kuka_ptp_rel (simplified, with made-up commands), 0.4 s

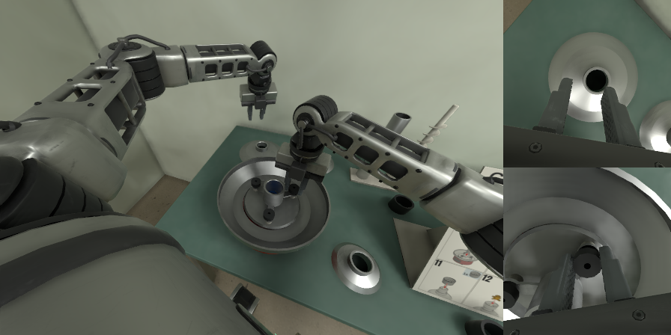R joints 77 -8 -80 75 -105 98 72, 403 115 135, -1 0 -100, 15 -99 0, 26. L joints 98 47 -100 74 -103 81 73, 584 363 191, 25 24 -94, 70 -71 1, 32. Torso joints 338. Base. Head 35 45. Camera 106 47 494, 58 41 -71, 57 -82 0

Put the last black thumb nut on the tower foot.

R: PTP_REL {A1 -1.99, A2 0.27, A3 2.42, A4 1.40, A5 -2.53, A6 1.85, A7 50.11}
R: GRIP(0.7)
L: PTP_REL {A1 0.14, A2 0.04, A3 0.03, A4 0.08, A5 0.03, A6 0.14, A7 -0.01}
SET_torso({t1 -1.1})
